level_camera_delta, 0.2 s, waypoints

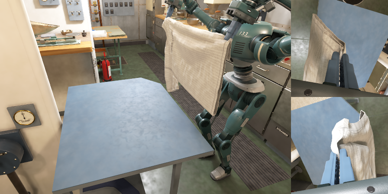R 155 170 1327, -34 93 -10, 90 36 26, 4. L 334 169 731, -36 93 -10, -89 -37 -26, 4. Base. Camera 1490, 0 52 85, 100 0 0

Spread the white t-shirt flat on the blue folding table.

R489512497500500499502 L489512497500500499496 B500500500
